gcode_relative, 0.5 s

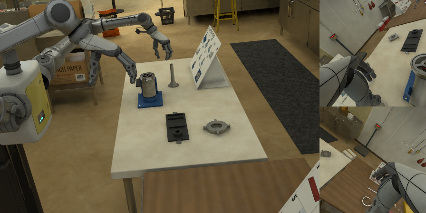R 523 -425 1390, 0 0 -100, 100 0 0, 104, tips 9 -10 133, 25 112 135, 7 113 135, -11 113 131. L 665 578 1093, -1 -2 -100, -85 52 0, 44, tips 14 -20 134, 25 -80 135, 7 -80 136, -11 -43 71. Base. Camera 694 -1438 1794, -3 89 -45, 100 -1 -10

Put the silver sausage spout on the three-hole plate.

T1 G91 G1 X0.2 Y0.1 Z0.0
T2 G91 G1 X42.0 Y61.5 Z-39.8 A0.5 B0.3 C13.1 S41.5
T2 M100 (thumb) 0.3 -1.1 0.1
T2 M100 (index) 0.5 -0.2 -0.1
T2 M100 (middle) -0.5 -0.4 -0.1
T2 M100 (ring) 0.0 0.2 1.3
